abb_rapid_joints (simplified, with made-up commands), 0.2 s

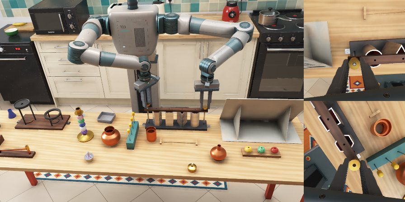R joints 92 1 -106 106 -92 74 54, 451 110 163, 0 0 -100, 77 -64 0, 28. L joints 86 77 -102 121 -100 77 50, 452 444 150, 0 0 -100, 9 -100 0, 28. Torso joints 745. Base. Camera 1675 326 1049, -81 -12 -57, -11 99 -6
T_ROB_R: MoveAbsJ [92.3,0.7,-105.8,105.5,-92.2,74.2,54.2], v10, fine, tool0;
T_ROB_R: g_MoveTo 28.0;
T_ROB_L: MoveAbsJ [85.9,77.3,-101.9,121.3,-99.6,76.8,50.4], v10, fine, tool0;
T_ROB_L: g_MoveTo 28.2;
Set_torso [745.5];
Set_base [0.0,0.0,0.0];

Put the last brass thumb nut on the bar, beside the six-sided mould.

T_ROB_R: MoveAbsJ [92.4,0.5,-106.7,105.3,-92.3,73.2,54.3], v40, fine, tool0;
T_ROB_R: g_MoveTo 0.4;
T_ROB_L: MoveAbsJ [85.9,77.3,-102.0,121.3,-99.6,76.8,50.5], v10, fine, tool0;
T_ROB_L: g_MoveTo 18.3;
Set_torso [743.2];
Set_base [-0.1,0.0,0.0];
